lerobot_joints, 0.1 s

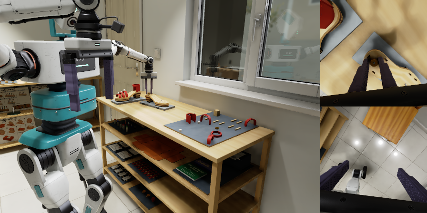R joints 128 48 -109 93 -65 99 -138, 458 -276 319, 0 0 -100, 0 -100 0, 128. L joints 60 114 -94 59 -62 70 60, 83 789 94, 0 0 -100, 86 51 0, 26. Torso joints 370. Base. Camera 867 -733 472, -39 88 -28, 91 41 1
{"right_j1.pos": 128.0, "right_j2.pos": 48.5, "right_j3.pos": -109.4, "right_j4.pos": 92.9, "right_j5.pos": -65.1, "right_j6.pos": 98.7, "right_j7.pos": -137.9, "right_grip.pos": 100, "left_j1.pos": 60.4, "left_j2.pos": 114.0, "left_j3.pos": -94.3, "left_j4.pos": 59.3, "left_j5.pos": -62.3, "left_j6.pos": 70.0, "left_j7.pos": 60.3, "left_grip.pos": 20, "t1.pos": 369.7, "forward.pos": 0.0, "left.pos": 0.0, "turn_left.pos": 0.0}

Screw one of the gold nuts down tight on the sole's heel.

{"right_j1.pos": 127.9, "right_j2.pos": 48.6, "right_j3.pos": -109.4, "right_j4.pos": 93.0, "right_j5.pos": -65.2, "right_j6.pos": 98.6, "right_j7.pos": -137.8, "right_grip.pos": 100, "left_j1.pos": 57.9, "left_j2.pos": 113.9, "left_j3.pos": -93.9, "left_j4.pos": 59.5, "left_j5.pos": -60.4, "left_j6.pos": 68.9, "left_j7.pos": 87.0, "left_grip.pos": 20, "t1.pos": 370.5, "forward.pos": 0.1, "left.pos": 0.0, "turn_left.pos": 0.0}
